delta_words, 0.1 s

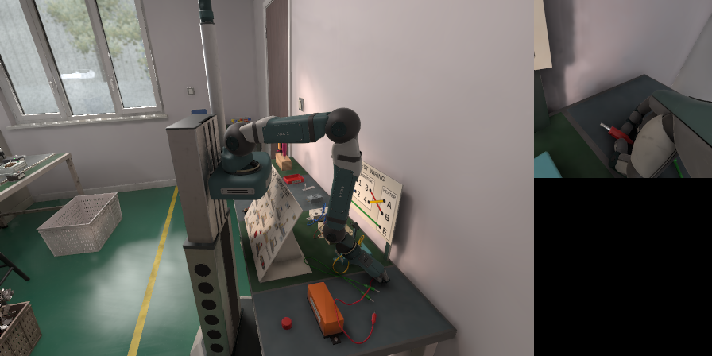R 359 695 674, 38 89 25, 55 0 -83, 0, tips 17 35 105, 19 56 107, 7 44 63. Base. Camera 1491, -2 40 92, 100 4 0

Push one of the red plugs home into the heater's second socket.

R right 4 away 1 tipaway 5 cw 7 tipright 8t501504498i500497498m500500500 B500500500
